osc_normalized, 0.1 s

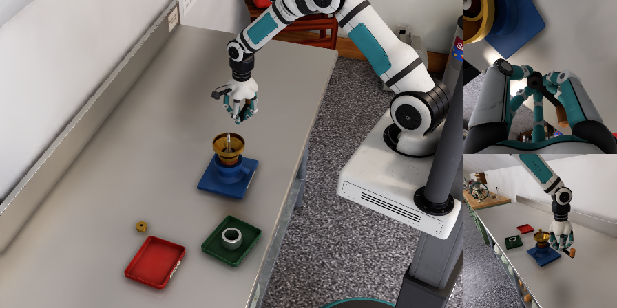R 630 -86 138, -1 0 -100, 25 -97 0, 28, tips 0 -32 145, 13 -2 142, 13 11 143, -13 11 144, -13 -2 142. Base. Camera -194 1241 1335, 41 -63 -66, -84 -55 0

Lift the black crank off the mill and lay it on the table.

[0.027, -0.082, -0.112, 0.000, 0.000, 0.000, 0.83, 0.000, 0.000, 0.000, 0.000, 0.000, 0.000, 0.000, 0.000, 0.000, 0.006, 0.003, 0.000, 0.000, 0.000, 0.000, 0.000, 0.000, 0.000]
